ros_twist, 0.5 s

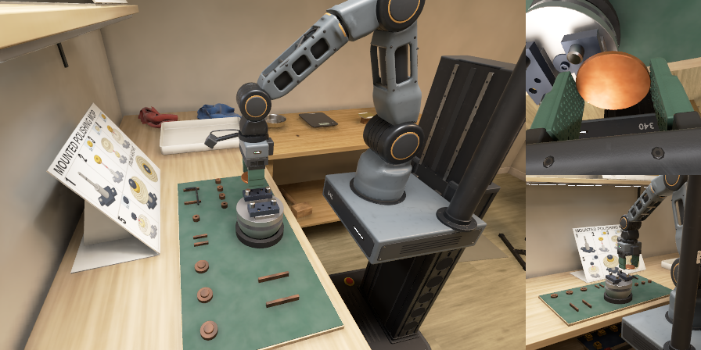R 434 -11 158, 0 0 -100, 2 -100 0, 59. Base. Camera 552 580 526, -20 -83 -52, -97 22 2

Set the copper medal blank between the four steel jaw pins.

twist: {linear: {x: -0.015, y: 0.096, z: -0.016}, angular: {x: -0.01, y: 0.01, z: 0.02}}
gripper: {position: 0.051}
cmd_vel: {linear: {x: 0.000, y: 0.000}, angular: {z: 0.000}}
